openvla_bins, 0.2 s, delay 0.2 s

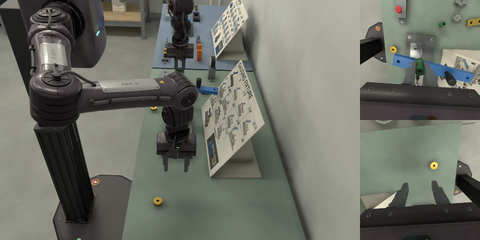R -12 143 941, -3 77 64, -100 -3 0, 50. L -2 -213 1342, -2 77 64, 100 3 0, 17. Base. Camera 1754, 3 -77 -64

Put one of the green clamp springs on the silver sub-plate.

128 128 128 128 128 128 115 127 160 102 128 128 128 1 128 128 128
